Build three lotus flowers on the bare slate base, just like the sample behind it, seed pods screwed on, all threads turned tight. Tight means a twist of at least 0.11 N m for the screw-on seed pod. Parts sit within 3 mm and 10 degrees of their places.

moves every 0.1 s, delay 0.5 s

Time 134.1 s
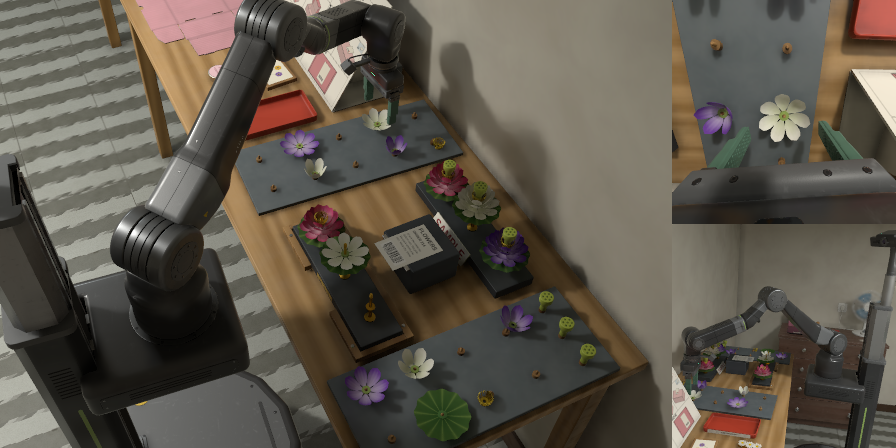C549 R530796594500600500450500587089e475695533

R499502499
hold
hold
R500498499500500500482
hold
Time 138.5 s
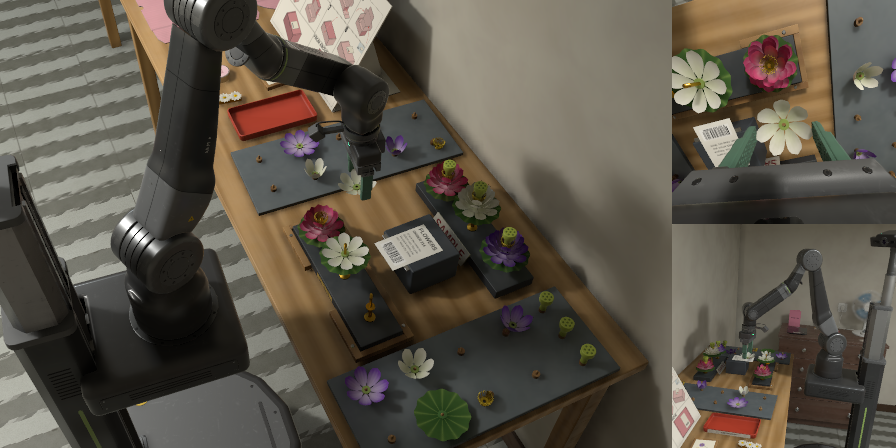C549 R516776515500600500472500596071e458650481

R497506482
R499504492
R499501497
hold
hold
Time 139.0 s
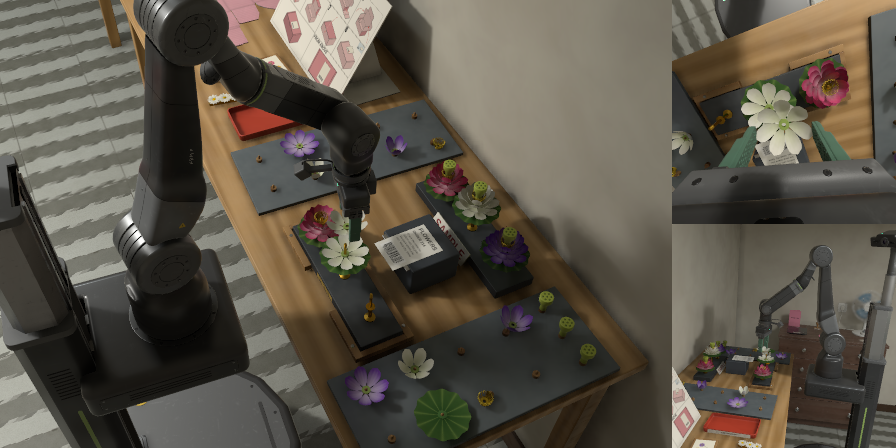C549 R510773484500600501481499598071e451645467

hold
hold
R500500501
R500501501
hold
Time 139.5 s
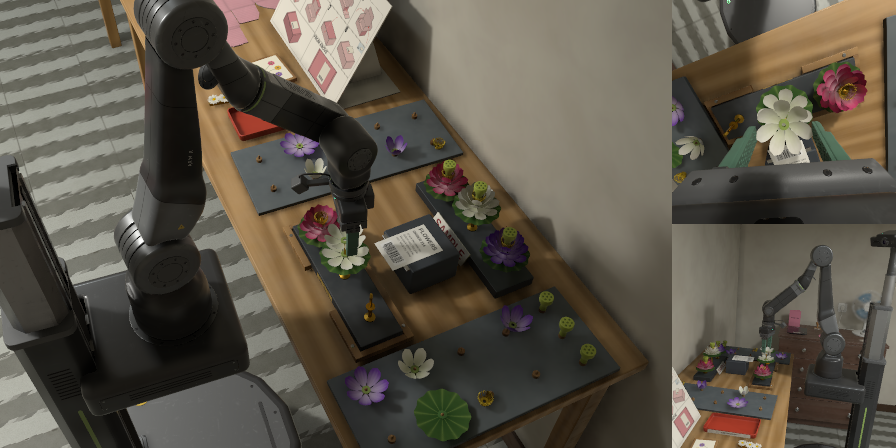C549 R509775480500600500481500598071e452645466

hold
hold
R499502500
R499505500
R500507500
R500506500
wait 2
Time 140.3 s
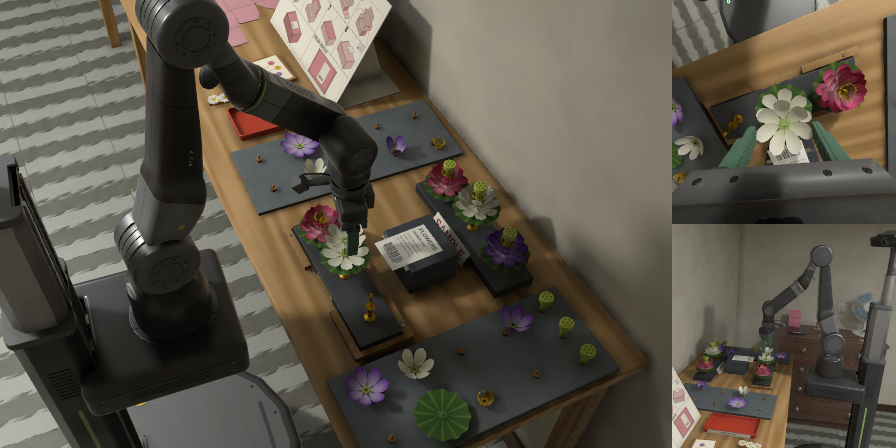C549 R509775480500600500481500598071e452645466

hold
R500498500
R500495500
R499493500
R499494500
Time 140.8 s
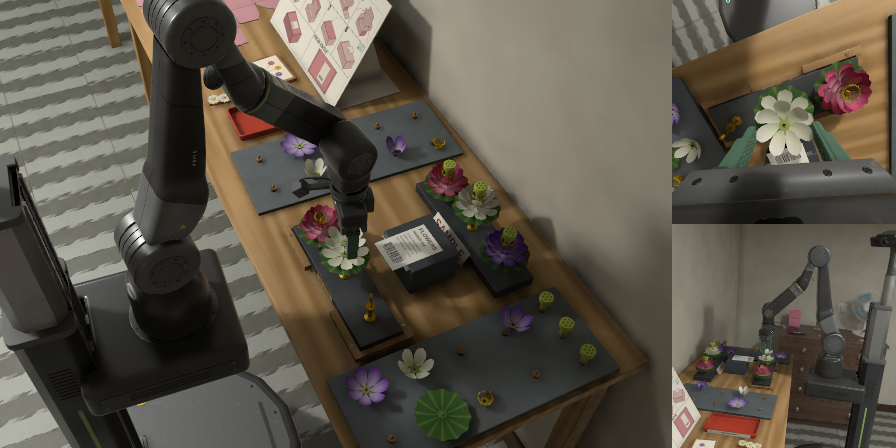C549 R509778480500600500481500598071e454646467

hold
hold
hold
R500502499
R500504498
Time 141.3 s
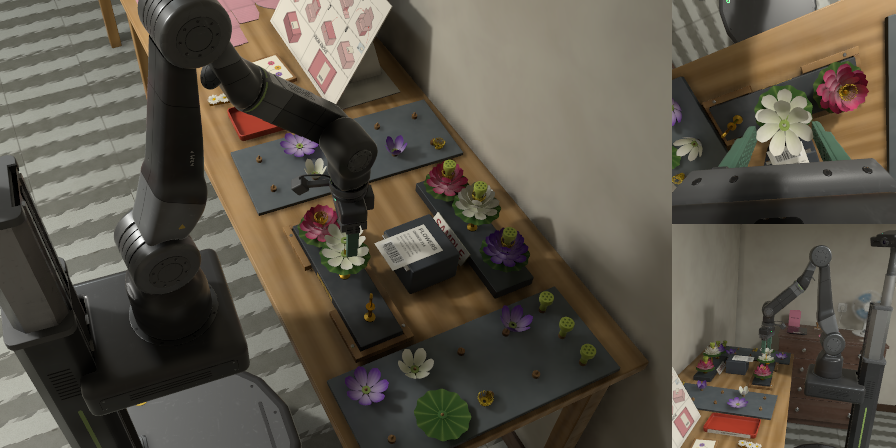C549 R509776480500600500481500598071e453646467

R500504499
R499503500
R499502500
R500502499
R500503499
hold
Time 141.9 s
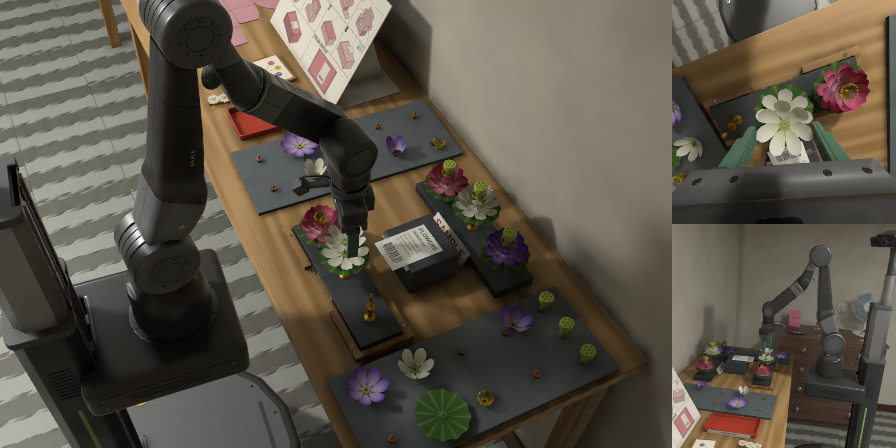C549 R510777480500600500481500598071e453646467

R499501500
hold
hold
hold
R500507500
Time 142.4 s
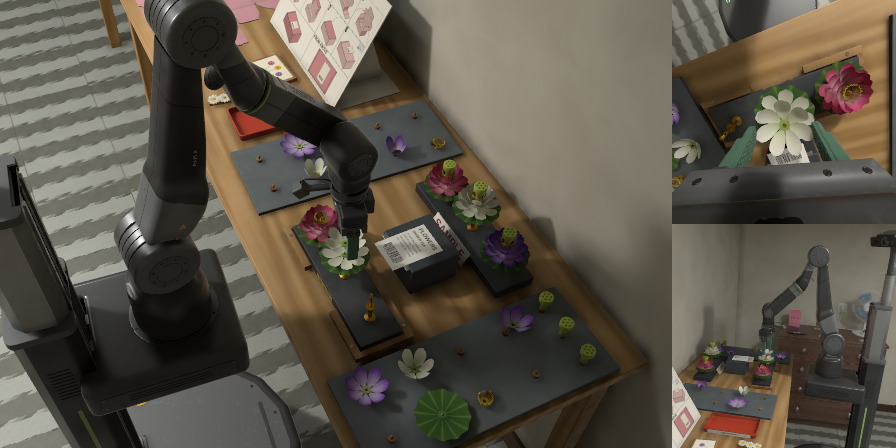C549 R510778480500600500481500598071e455646467

R500513500
R500514500
R499511500500500500515
R499506499
R499502499
hold
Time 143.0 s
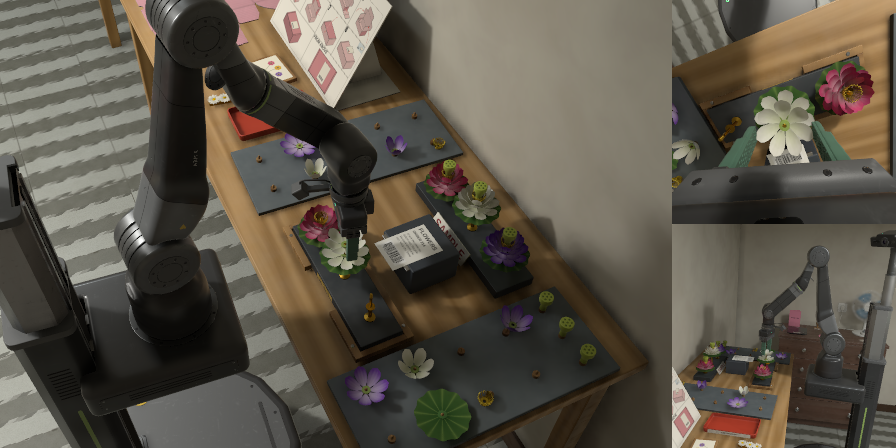C549 R509779480500600500481500598071e456647468

hold
hold
R500490500
R501482499
R504481490500498500500
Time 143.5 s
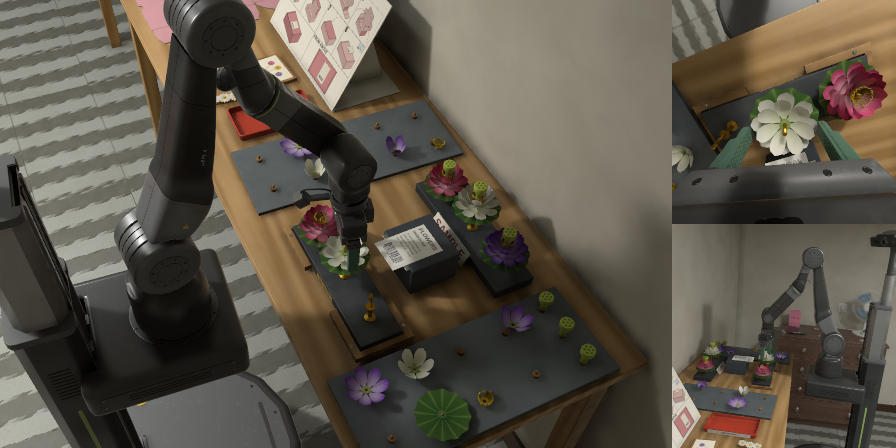C549 R510785480500600500481500598086e460648471

R510484480500496500491
R519491467500494500500
R524499457500491500500
R527505453500490500500
R526508453499490499500
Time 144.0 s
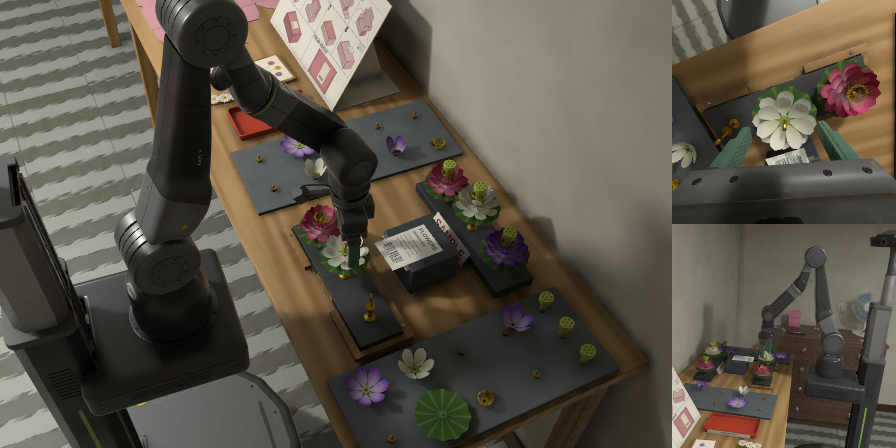C549 R510781480500600500481500598086e457647469

R526511453499490499500
R526513453499490500500
R526517454499490500500
R524520456499491499500
R521523462499491499500
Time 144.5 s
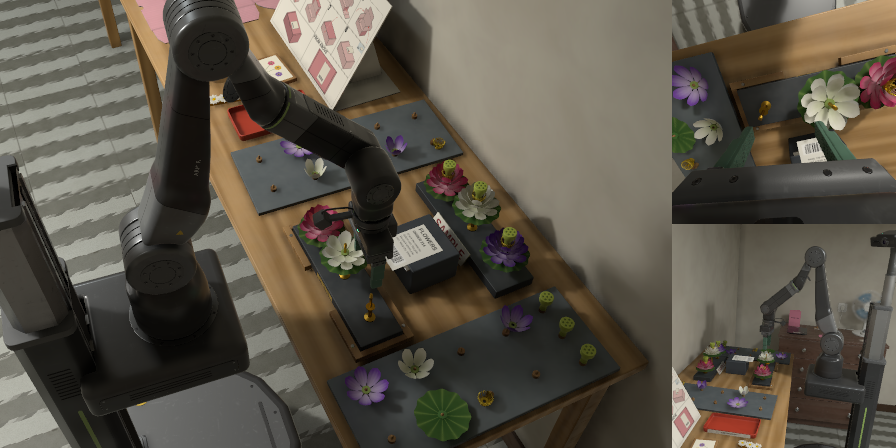C549 R520778461500600501468499595077e462648461

R517524469499492499500
R511521481499495500500
R504516491499498500500
R501509497
hold
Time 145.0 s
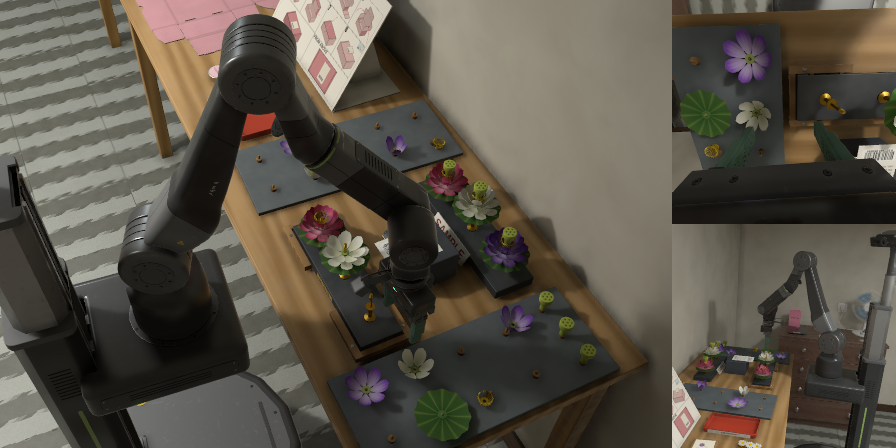C549 R535786436500600501451499587077e479655452

hold
hold
hold
hold
R498499501
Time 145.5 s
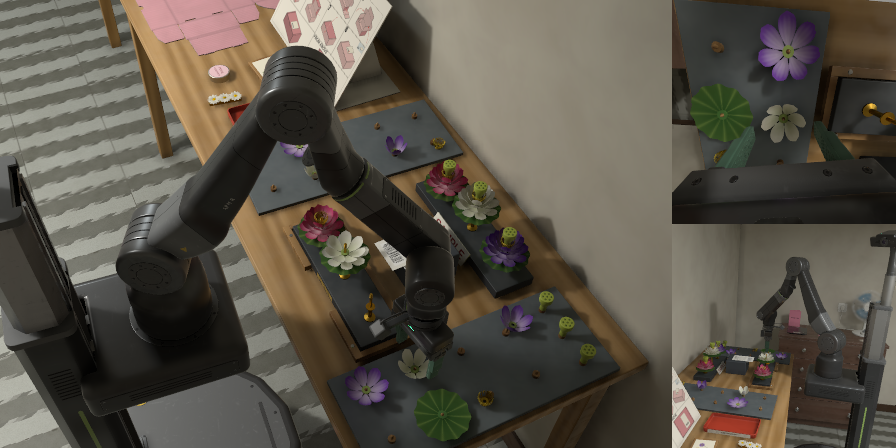C549 R540796427500600500444500583077e490662447

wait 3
R499506500
R499514500
R499515500
R499510500
R499505500
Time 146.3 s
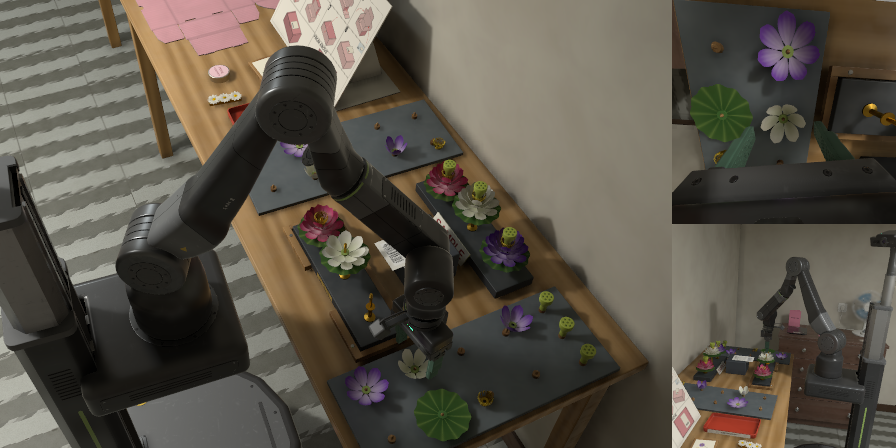C549 R540796427500600500444500583077e490662447

hold
hold
hold
R499499500500500500483
hold
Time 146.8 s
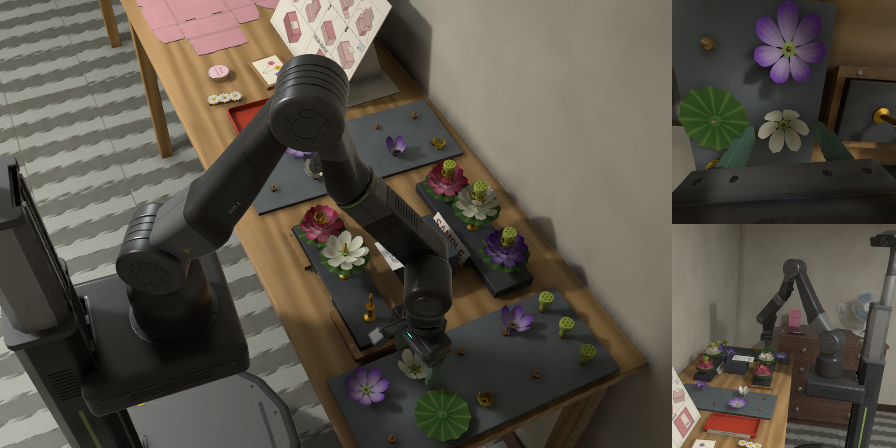C549 R540802427500600500444500583077e494665447

hold
hold
hold
hold
hold
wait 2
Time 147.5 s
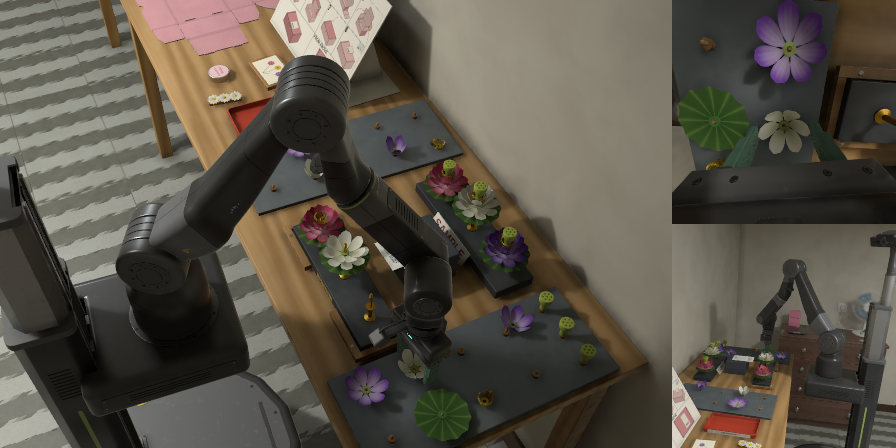C549 R540802426500600500444500583065e495665447

hold
hold
hold
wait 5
R499491501
R498480502
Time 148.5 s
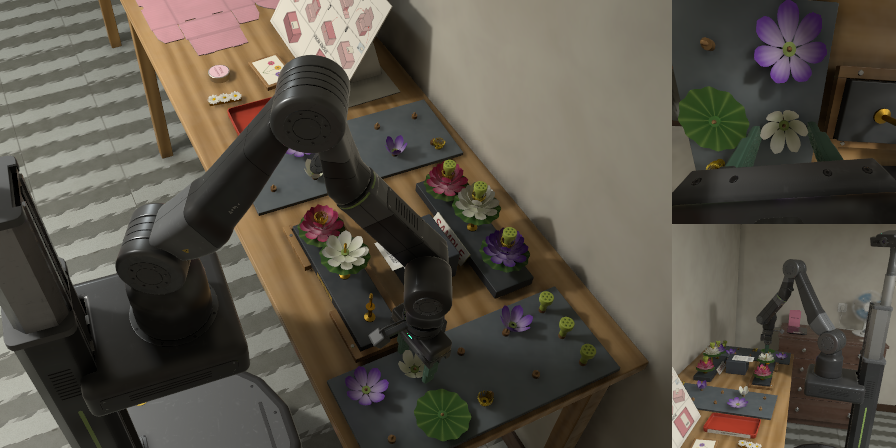C549 R540802426500600500444500583061e495665447

R493469510500499499500
R488463519500498500500
R482463529500497500500
R478468537
R475473541500498500500
R474477543500497500500
R473480544
R473483545501498500500
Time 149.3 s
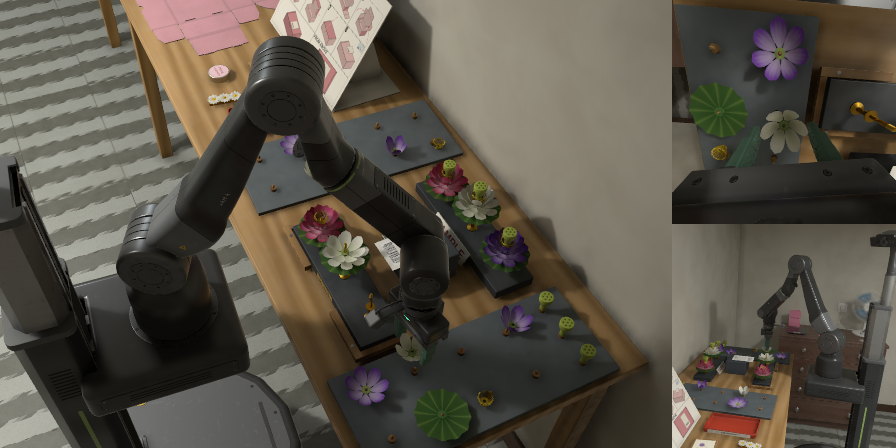C549 R538790431500600500443500582061e484658450

R473486546501497501500
R473489545500497501500
R475494543
R478499538501498500500
R484505526
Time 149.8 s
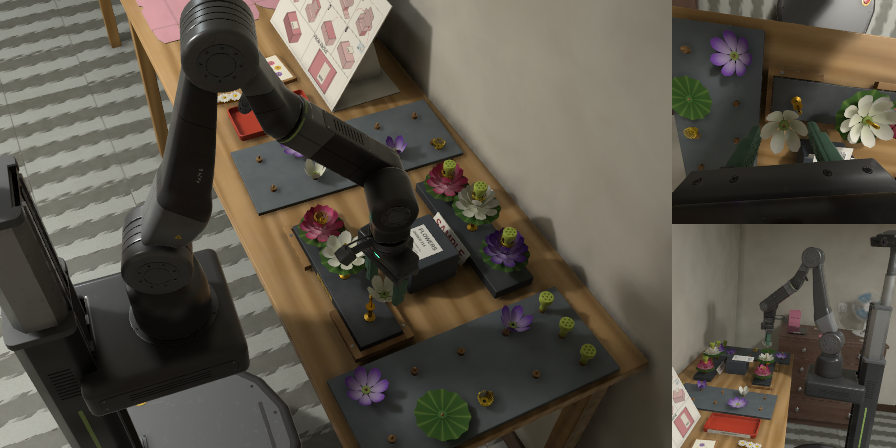C549 R524776453501600499440501580061e463648459

R491508514
R497506506
R499502502
hold
hold
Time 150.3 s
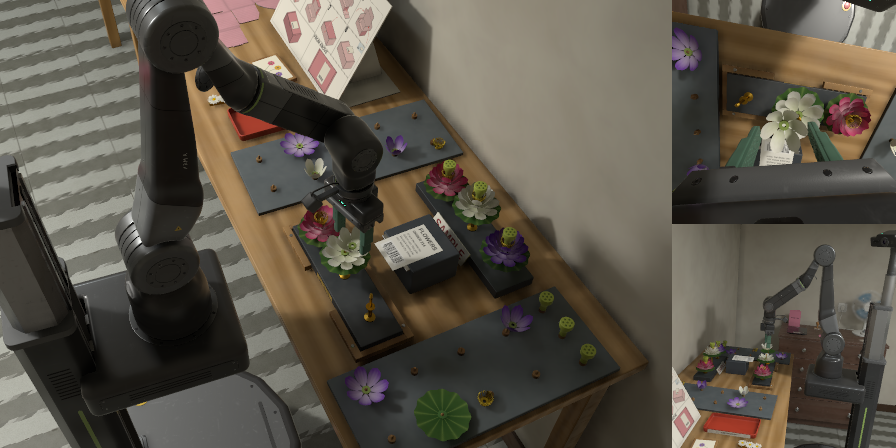C549 R510771476501600499436501577061e449644463

hold
hold
R501500499
hold
hold
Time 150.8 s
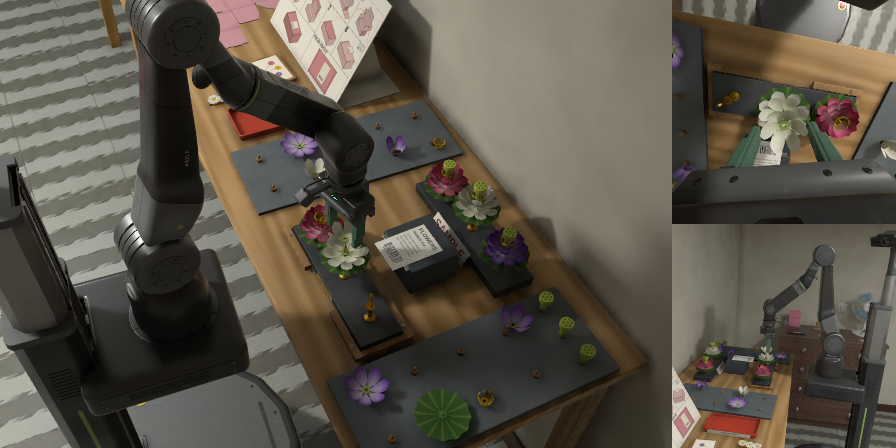C549 R508773480500600500436500577061e449645465

hold
R499503500
R499506500
R500507499
R500506499
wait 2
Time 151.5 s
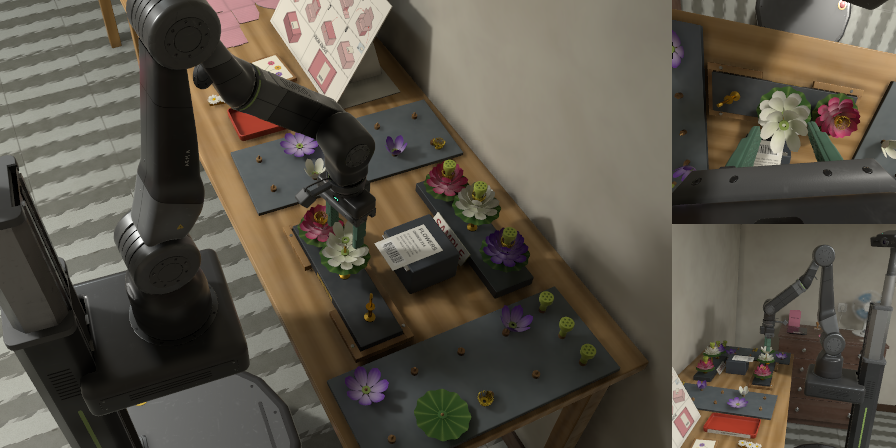C549 R508773480500600500436500577061e449645465

hold
R500506500
R500511500
R499512500
R499509500500500500514
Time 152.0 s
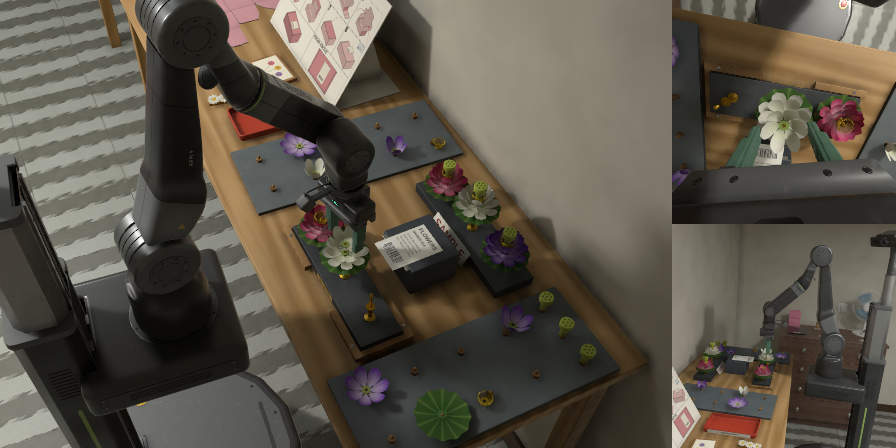C549 R508776480500600500436500577061e452645466

hold
R500501499
hold
hold
hold
R499492501
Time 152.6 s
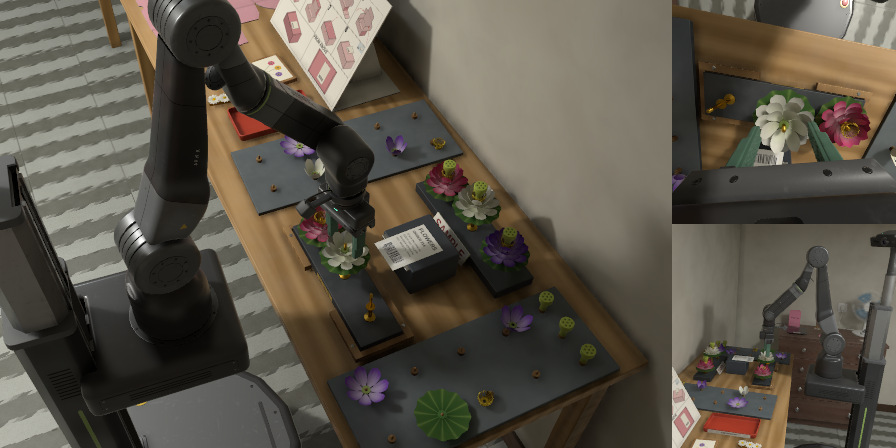C549 R508781480500600500436500577061e456647469

R498485504500500500488
R495486517500502500500
R492490531500504500500
R490495542500504500500
R489500548501505500500
R488504550501505500500
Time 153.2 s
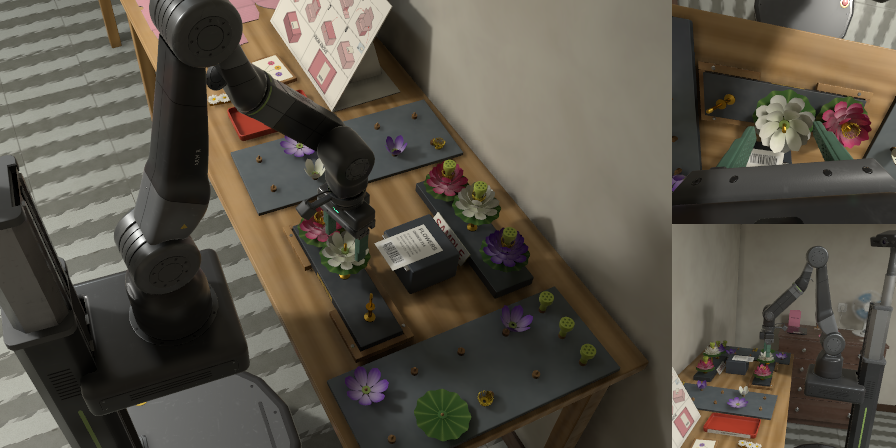C549 R509780480500600500436500577075e455647468

R488506551500505500500
R488508550500505501500
R488510550501506501500
R488512550501506500500
R488513549501505500500
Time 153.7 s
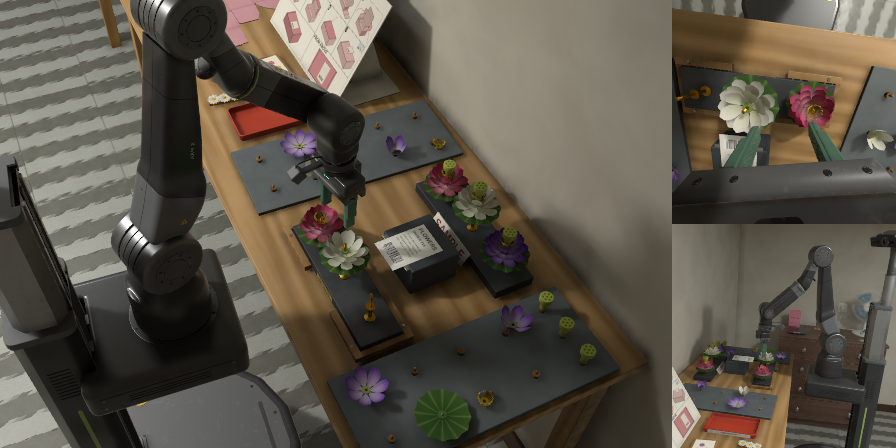C549 R504776497501600500441501581063e450646472

R489515548501505500500
R489518546501505500500
R490521540501505500500
R493522532501504500500
R496519519
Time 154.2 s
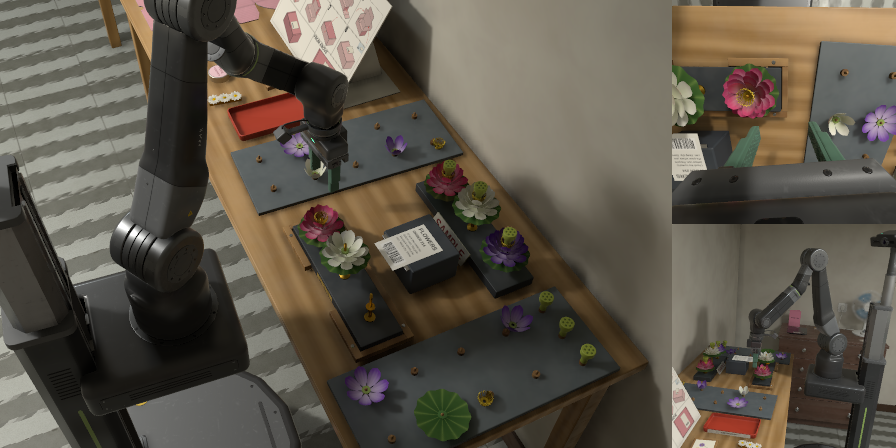C549 R497781525500600499450501586063e452651488

R498514508501501500500
R499507502
hold
hold
hold
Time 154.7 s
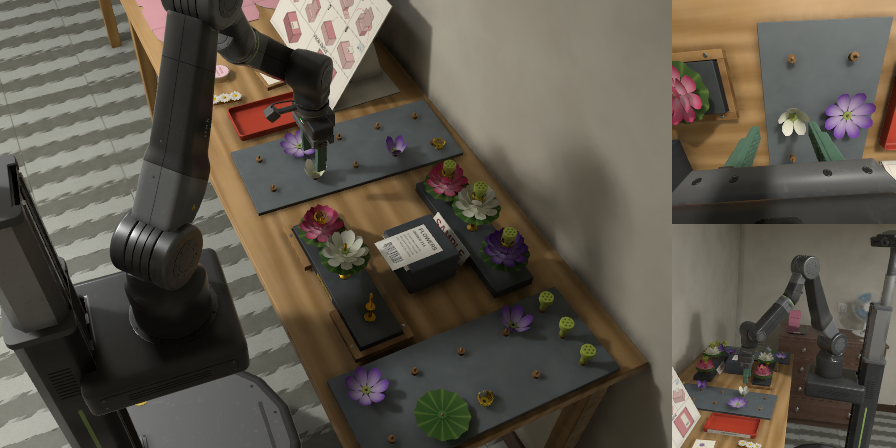C549 R492791549501600499458501591063e453660506

hold
hold
hold
R500499498
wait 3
R500506500
